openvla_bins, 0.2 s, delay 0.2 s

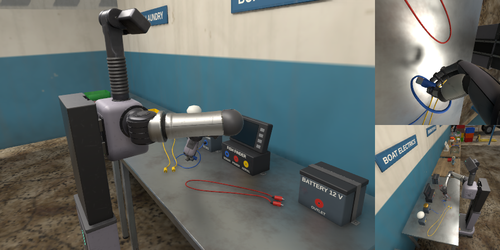R 25 149 1269, 4 48 88, -51 76 -39, 8, tips 13 28 104, 19 49 105, 4 49 105, -8 36 47. Base. Camera 1433, -5 -95 -31

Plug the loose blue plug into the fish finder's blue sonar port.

149 127 133 163 117 104 0 128 128 128 128 128 128 128 128 128 128 128 128 128 128 128
